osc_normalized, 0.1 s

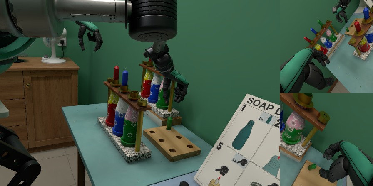R 622 -216 155, 0 0 -100, 95 -30 0, 33, tips 15 23 124, 23 70 125, 6 71 125, -10 40 66, -21 39 60. L 477 170 306, 2 0 -100, -77 64 -1, 39, tips 15 -20 125, 24 -74 125, 6 -74 125, -10 -41 66, -22 -39 59. Base. Camera -54 -694 435, 68 67 -31, 72 -69 9

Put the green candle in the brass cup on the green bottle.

[0.005, -0.001, -0.065, 0.000, 0.000, 0.000, 0.32, 0.000, 0.000, 0.000, 0.000, 0.000, 0.000, 0.000, 0.000, 0.000, 0.000, 0.000, 0.000, 0.000, 0.000, 0.000, 0.000, 0.000, 0.000, 0.000, 0.000, 0.000, 0.19, 0.000, 0.000, 0.000, 0.000, 0.000, 0.000, 0.000, 0.000, 0.000, 0.000, 0.000, 0.000, 0.000, 0.000, 0.000, 0.000, 0.000, 0.000]
